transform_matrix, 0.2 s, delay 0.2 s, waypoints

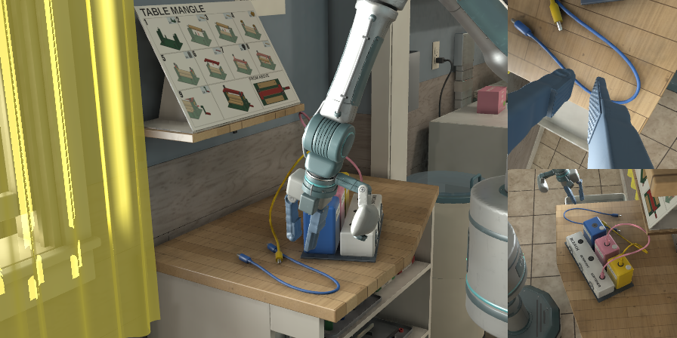R 420 274 98, 30 -17 -94, -95 -8 -29, 22. Base. Camera -259 1395 596, 57 -78 -25, -82 -58 -4
matrix: 0.028 -0.954 0.300 0.420 -0.982 -0.081 -0.169 0.274 0.185 -0.290 -0.939 0.098; gripper: 0.022
base: 0.000 0.000 0.000

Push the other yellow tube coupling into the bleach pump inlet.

matrix: 0.300 -0.950 0.091 0.491 -0.922 -0.313 -0.229 0.250 0.246 -0.015 -0.969 0.116
